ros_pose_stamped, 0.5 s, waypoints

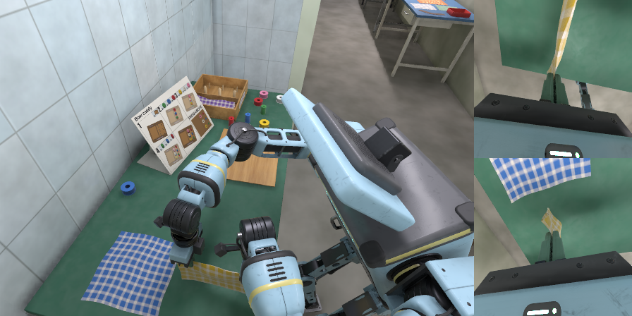R 585 -8 156, 0 5 -100, -43 -90 -4, 2. L 424 63 155, 2 4 -100, -41 -91 -4, 2. Base. Camera 544 376 912, -16 -71 -68, -98 18 3
right_pose: {position: {x: 0.5852, y: -0.0084, z: 0.1557}, orientation: {x: -0.975, y: 0.220, z: 0.007, w: 0.023}}
right_gripper: {position: 0.0019}
left_pose: {position: {x: 0.4238, y: 0.0630, z: 0.1549}, orientation: {x: -0.977, y: 0.210, z: -0.004, w: 0.021}}
left_gripper: {position: 0.0021}
base: {forward: 0.0000, left: 0.0000, turn_left: 0.000}

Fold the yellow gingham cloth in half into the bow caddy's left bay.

right_pose: {position: {x: 0.5885, y: 0.0010, z: 0.1774}, orientation: {x: -0.989, y: 0.124, z: 0.012, w: 0.081}}
right_gripper: {position: 0.0000}
left_pose: {position: {x: 0.4220, y: 0.0427, z: 0.1770}, orientation: {x: -0.991, y: 0.114, z: 0.002, w: 0.077}}
left_gripper: {position: 0.0000}
base: {forward: 0.0001, left: -0.0001, turn_left: 0.000}
